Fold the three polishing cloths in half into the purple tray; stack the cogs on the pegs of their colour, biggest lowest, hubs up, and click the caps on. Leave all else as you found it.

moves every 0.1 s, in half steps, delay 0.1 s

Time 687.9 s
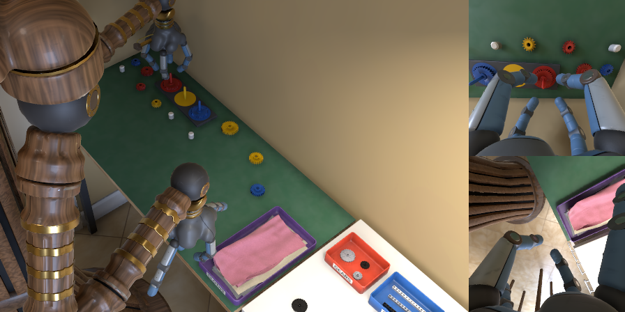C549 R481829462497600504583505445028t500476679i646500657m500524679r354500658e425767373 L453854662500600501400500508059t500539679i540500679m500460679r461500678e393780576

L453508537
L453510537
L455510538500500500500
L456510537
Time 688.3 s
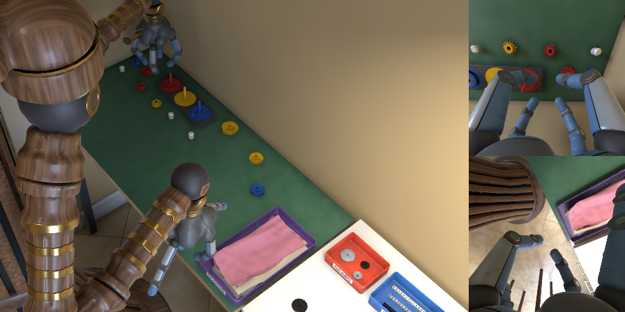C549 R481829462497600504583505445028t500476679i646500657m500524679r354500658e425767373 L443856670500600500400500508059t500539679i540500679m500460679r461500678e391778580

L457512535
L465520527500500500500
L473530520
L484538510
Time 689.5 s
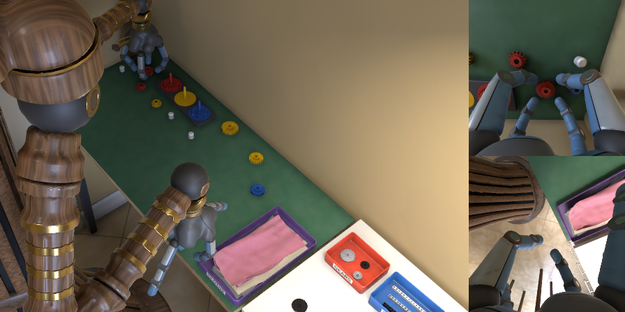C549 R481829462497600504583505445028t500476679i646500657m500524679r354500658e425767373 L432872679500600499400500508059t500539679i540500679m500460679r461500678e390775588

L501502498
hold
hold
hold
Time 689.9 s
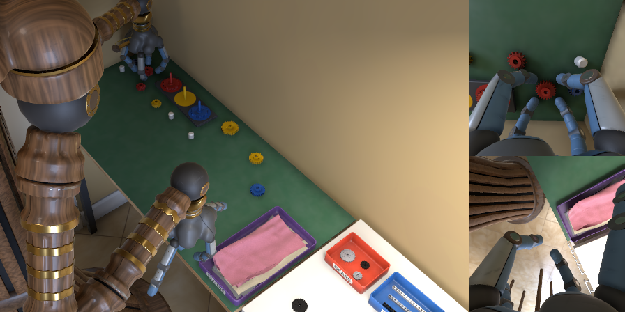C549 R481829462497600504583505445028t500476679i646500657m500524679r354500658e425767373 L432873680500600500400500508060t500540679i540500679m500460679r461500678e390775588

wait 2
Lt500494499i495500500m500504500r504500500
L502500496t500494500
Li495500500m500504500r504500500
L499498497t500495500i495500500m500505500r504500500
Lt500494500i495500500r504500500
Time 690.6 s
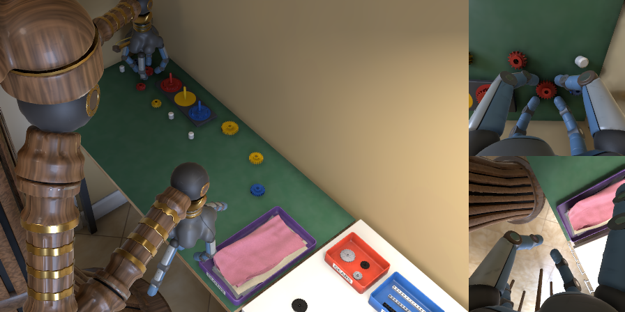C549 R481829462497600504583505445028t500476679i646500657m500524679r354500658e425767373 L433873679500600500400500508052t500535679i535500679m500464679r464500678e390775588

Lt500494500i495500500m500505500r504500500
Lt500495500i495500500m500505500r504500500
Lt500494499i495500500m500505500r504500500
Lt500498499i499500500m501500500r504500500
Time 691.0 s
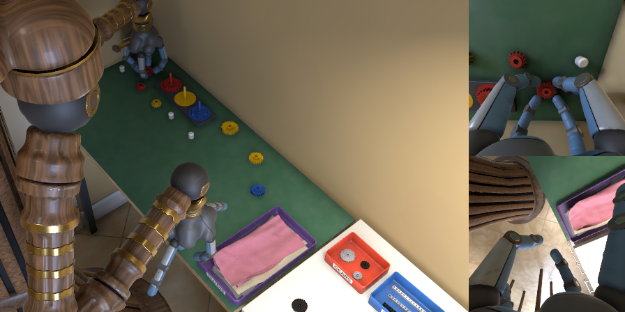C549 R481829462497600504583505445028t500476679i646500657m500524679r354500658e425767373 L432873679500600500400500508040t500529680i530500679m500469679r469500679e390775588

Lt500498499i498500499m500502499r501500500
Lt500494497i491500496m500509496r507500497
Lt500489495i485500493m500515493r513500494
Lt500486493i481500490m500519491r517500491
Li482500491
Lt500487494r516500492
hold
L499496497
L499484497t500491496i488500495m501512495r510500495
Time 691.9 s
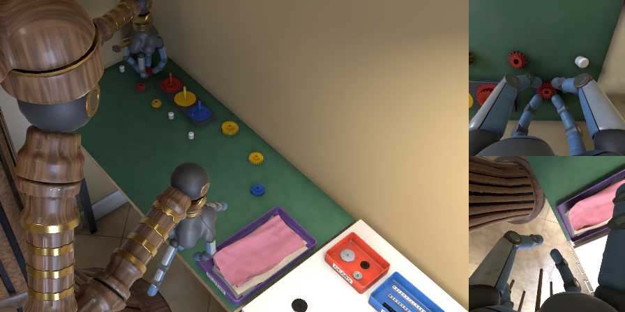C549 R481829462497600504583505445028t500476679i646500657m500524679r354500658e425767373 L433873679500600500400500508037t500527679i528500678m500471678r471500678e390775588

L501468498
L504452495
L507444490i486500494m500514494r511500495
L513444486t500489495i484500493m500516493r513501494
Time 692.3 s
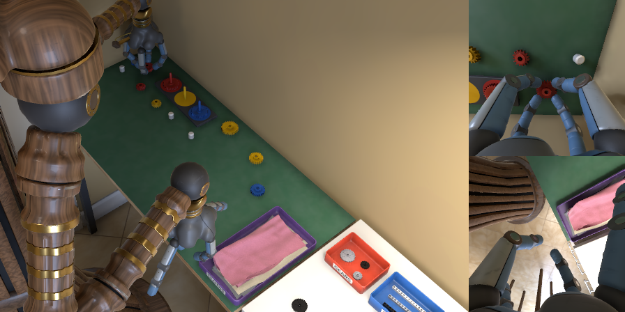C549 R481829462497600504583505445028t500476679i646500657m500524679r354500658e425767373 L433866679501600500400501508037t500527679i528500679m500470679r471500678e390776586

L519446484t500488495i483500492m500517492r515501493
L523456480t500488494i482500491m500518491r516501493
L528468474499500502500
L536480466
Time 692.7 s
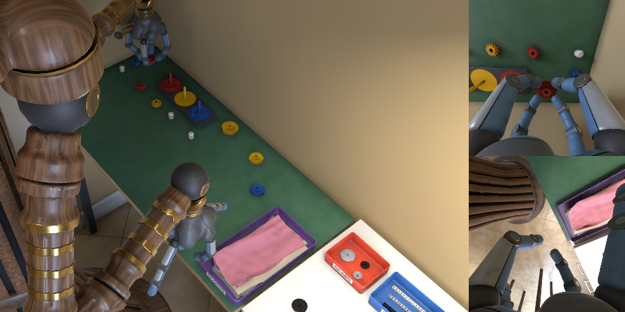C549 R481829462497600504583505445028t500476679i646500657m500524679r354500658e425767373 L437855676501600500400501508037t500527679i528500679m500471679r471500678e390778583

L541490462
L544496459
L545498457e504504487
L541498460e503502490
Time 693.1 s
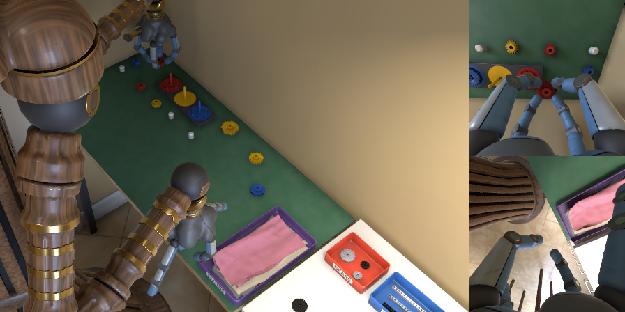C549 R481829462497600504583505445028t500476679i646500657m500524679r354500658e425767373 L446853668500600500400500508037t500527679i528500679m500471678r471500678e392779579

L533498467
L526498475
L518498482
L509502491
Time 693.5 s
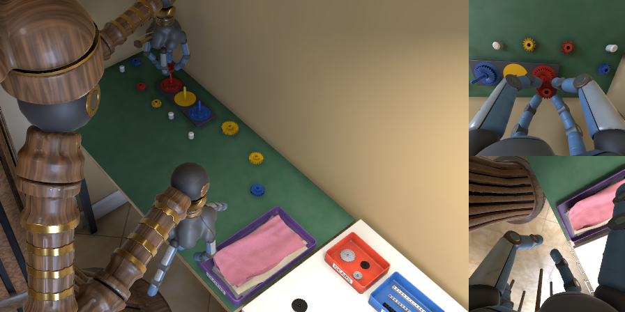C549 R481829462497600504583505445028t500476679i646500657m500524679r354500658e425767373 L454853661499600500400499508037t500527679i528500679m500471678r471500678e393779577

L502504496
hold
hold
hold
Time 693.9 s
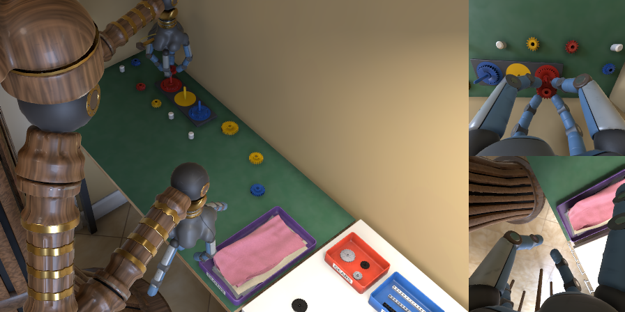C549 R481829462497600504583505445028t500476679i646500657m500524679r354500658e425767373 L455853660500600500400500508037t500527679i528500679m500471678r471500678e394779576

hold
L497498501
L496500500
hold
L499504497
L501508498
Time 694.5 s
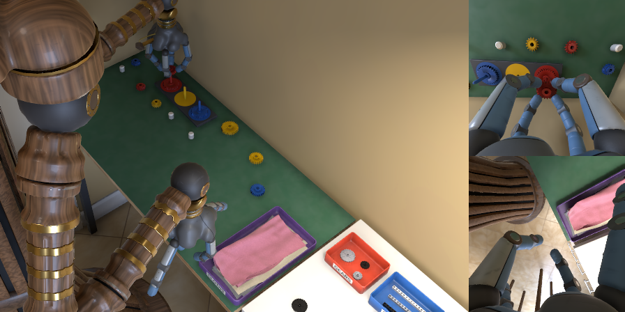C549 R481829462497600504583505445028t500476679i646500657m500524679r354500658e425767373 L455854660500600500400500508037t500527679i528500679m500471678r471500678e393779576

L498508499
L498508499
L498510499
L499508497
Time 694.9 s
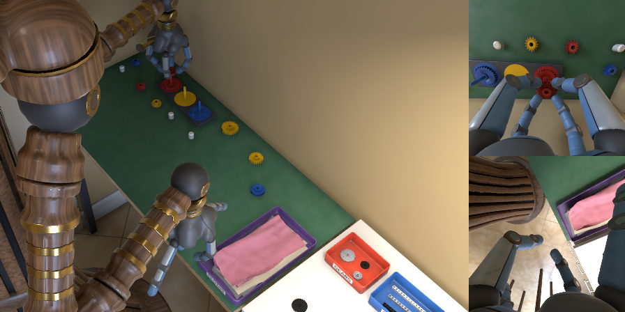C549 R481829462497600504583505445028t500476679i646500657m500524679r354500658e425767373 L455856660500600500400500508037t500527679i528500679m500471678r471500678e394779577

L499508497
L498510499
L498510499
L498508499
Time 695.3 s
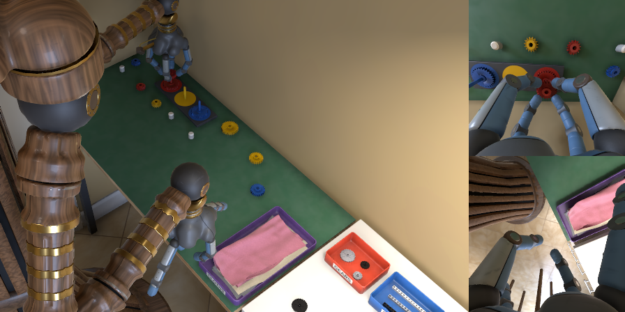C549 R481829462497600504583505445028t500476679i646500657m500524679r354500658e425767373 L455858660500600500400500508036t500527679i528500679m500471678r471500678e394779577

L499508497
L499508497
L498510499
L498510499
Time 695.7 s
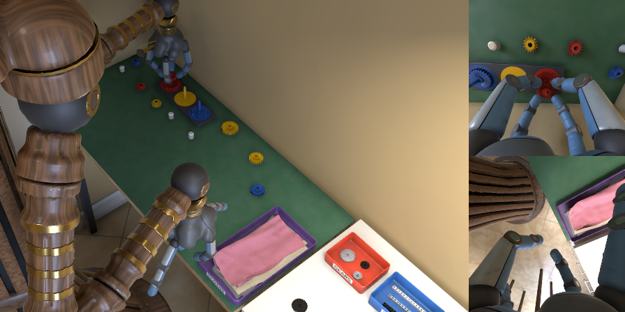C549 R481829462497600504583505445028t500476679i646500657m500524679r354500658e425767373 L455861660500600500400500508036t500527679i528500679m500471678r471500678e394779577

L498508499
L498508499t500490496i485499493m500515493r513501494
L498508499t500492497i487499494m500513495r511501495
L499508497
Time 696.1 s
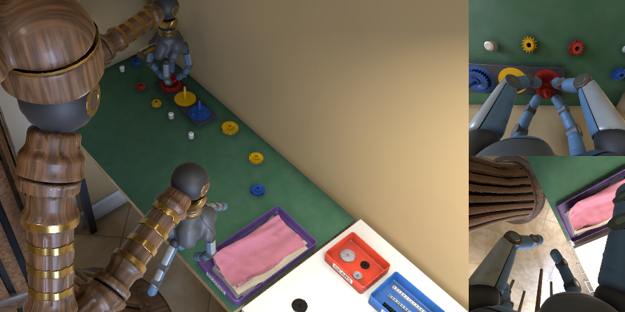C549 R481829462497600504583505445028t500476679i646500657m500524679r354500658e425767373 L455863660500600500400500508037t500527679i528500679m500471679r471500678e394779577

L498508499
L498510499i487500494
L498506499
hold
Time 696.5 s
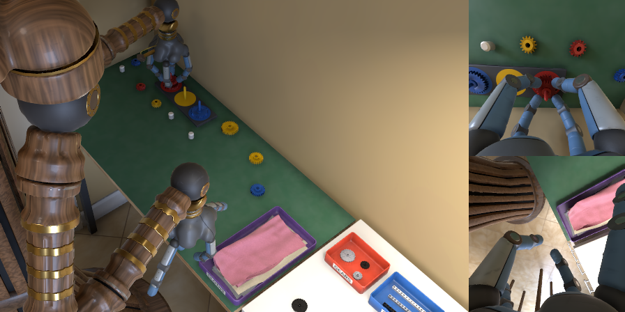C549 R481829462497600504583505445028t500476679i646500657m500524679r354500658e425767373 L455865660500600500400500508037t500527679i528500679m500470679r471500678e394779577

hold
Lt500496498i493500497m500507497r505500498
Lt500501500i499500500m500501500r501500500
Li501500500m500499500r499500500
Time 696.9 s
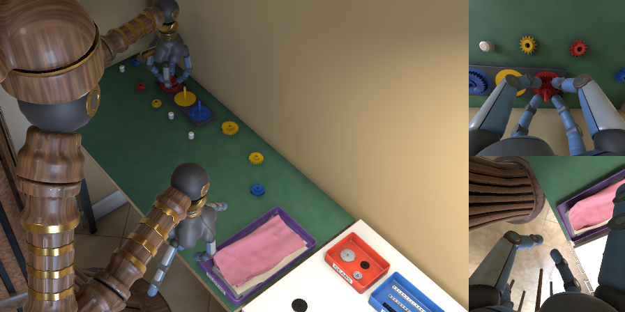C549 R481829462497600504583505445028t500476679i646500657m500524679r354500658e425767373 L455866660500600500400500508037t500527679i528500679m499470679r471500678e394779577

Lt500501500i502500500m500498500r499500500
Lt500502499i502500499m500498499r498500499
Lt500503500i503500500m500497500r497500500
Lt500509500i508500500m500492500r492500500
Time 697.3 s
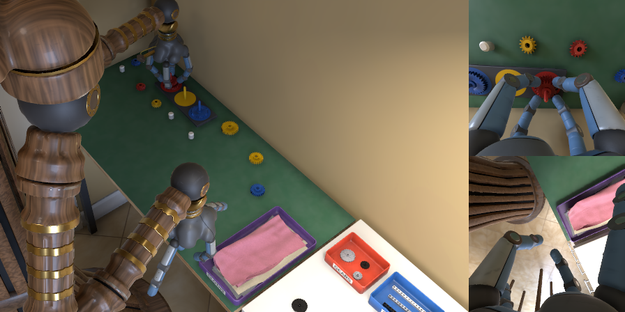C549 R481829462497600504583505445028t500476679i646500657m500524679r354500658e425767373 L455866660500600500400500508042t500530679i530500679m499468679r469500679e394779577

Lt500507500i507500500m500494500
Lm500497500r496500501
Lr499500500
hold
hold
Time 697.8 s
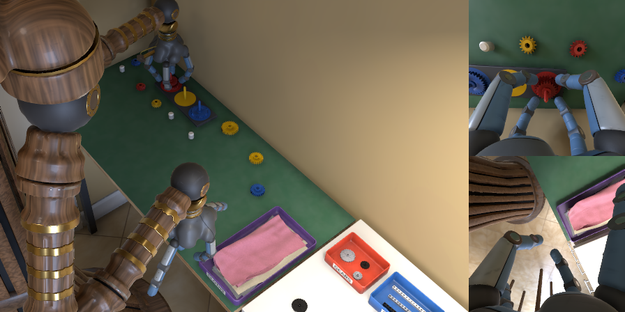C549 R481829462497600504583505445028t500476679i646500657m500524679r354500658e425767373 L455866660500600500400500508056t500538679i538500679m499462679r462500679e394779577

L499490497
L499476497
L498462499
L496452498
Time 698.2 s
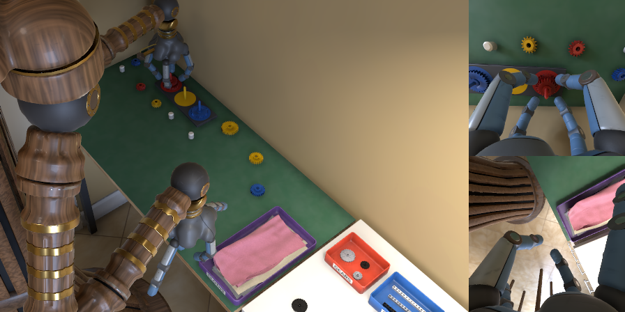C549 R481829462497600504583505445028t500476679i646500657m500524679r354500658e425767373 L455863660500600500400500508056t500538679i538500679m499462679r462500679e394779577

L490454497t500495500i495500500m501505500r504500500
L479466497
L466482497r504500500
L453498497t500497499i495500498m500505498r504500499
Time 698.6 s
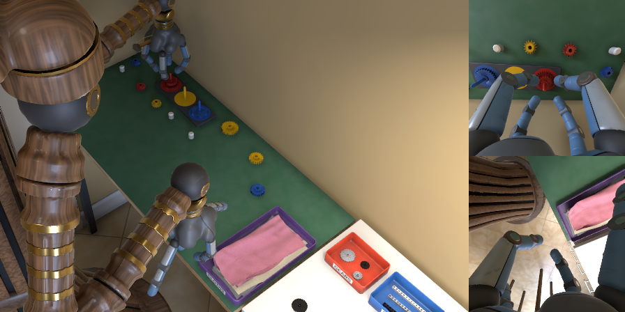C549 R481829462497600504583505445028t500476679i646500657m500524679r354500658e425767373 L452854660500600500400500508047t500533679i534500679m500466679r465500679e393780575

L444510497500500500500t500500499i499500500m500501500r501500500
L441514494t500501500
L441514494t500501501
L444512497
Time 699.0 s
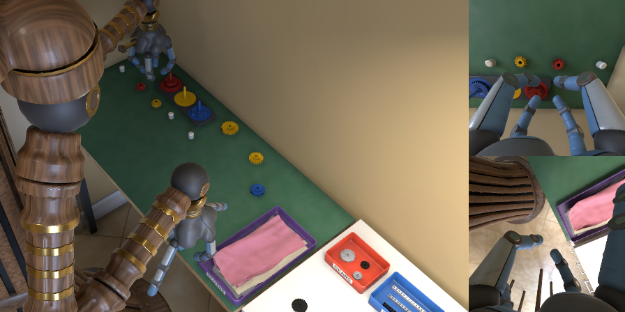C549 R481829462497600504583505445028t500476679i646500657m500524679r354500658e425767373 L440856659500600500400500508046t500533678i533500679m500468679r467500678e390782568

L451518496
L460528496
L475536497
L487540498
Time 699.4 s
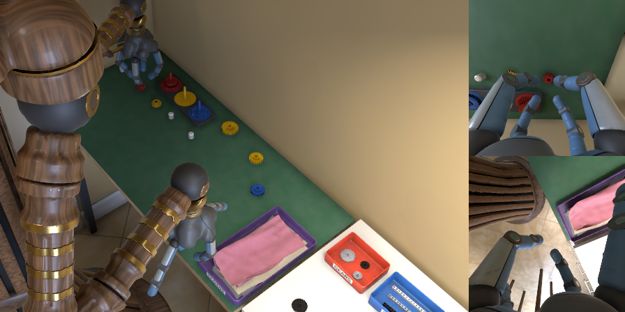C549 R481829462497600504583505445028t500476679i646500657m500524679r354500658e425767373 L430862659500600500400500508046t500533679i533500679m500467679r467500678e389783564

L495538497
L498528499
L498518499
L499512497
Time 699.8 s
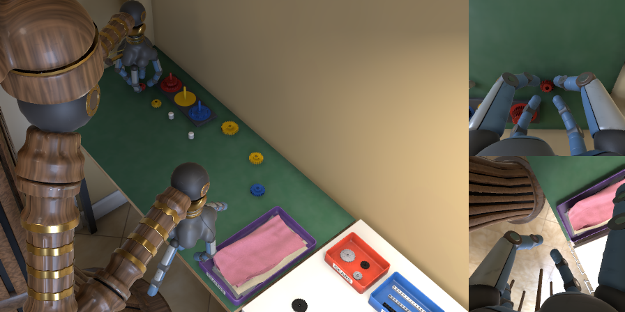C549 R481829462497600504583505445028t500476679i646500657m500524679r354500658e425767373 L429870659500600500400500508046t500533679i533500679m500467679r467500678e389783564

L499510497
L498508499
L498506499
L500504500
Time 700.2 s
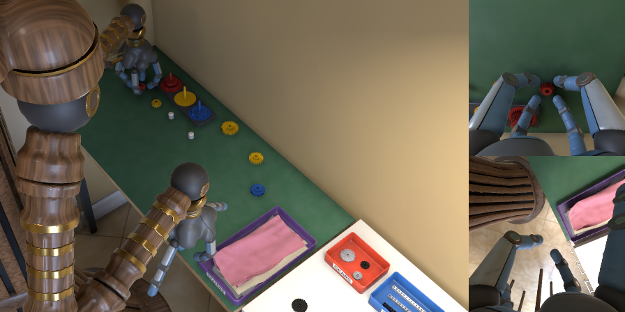C549 R481829462497600504583505445028t500476679i646500657m500524679r354500658e425767373 L429872659500600500400500508046t500533679i533500679m500467679r467500678e389783564

hold
hold
L499500497
hold
hold
L498498499
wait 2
Lt500494500i495500500m500506500r504500501
hold
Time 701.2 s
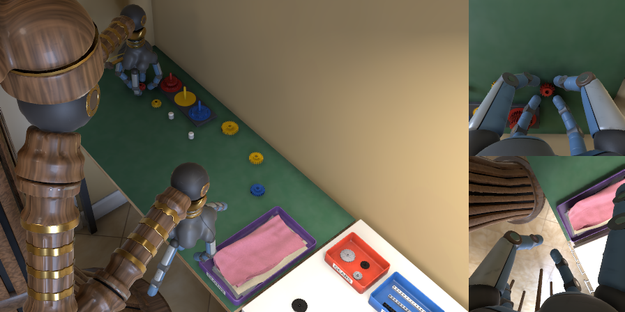C549 R481829462497600504583505445028t500476679i646500657m500524679r354500658e425767373 L429873658500600500400500508046t500533679i533500679m500467679r467500678e389783565

Lt500494500i495500500m500506500r505500500
L497500501t500494500i495500500m500506500r506500500
Lt500494500i495500500m500506500r506500500
Lt500494500i495500500m500506500r506500500
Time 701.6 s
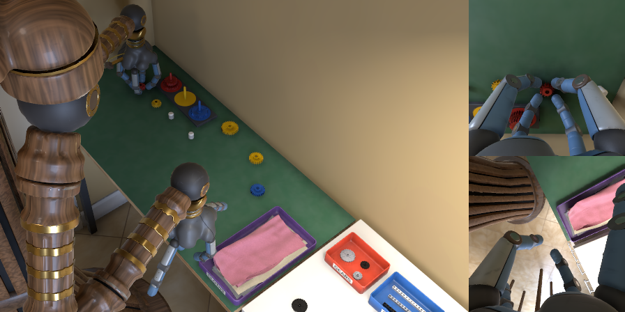C549 R481829462497600504583505445028t500476679i646500657m500524679r354500658e425767373 L429873659500600500400500508032t500525679i527500679m500474679r472500679e389783565

Lt500499499i494500500m499502499r506500499
Lt500497498i498500499m499504498r503500498
Lt500492496i492500496m499511495r509500496
Lt500488494i486500492m500518491r515500492
Lt500485493i482500490m500522489r519500490
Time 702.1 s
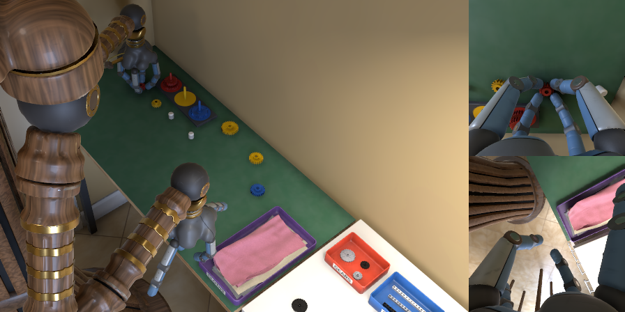C549 R481829462497600504583505445028t500476679i646500657m500524679r354500658e425767373 L429873659500600500400500508028t500523679i523500679m500475680r476500679e389783565

Lt500486493
L499500497m499521489
Li484500491
hold
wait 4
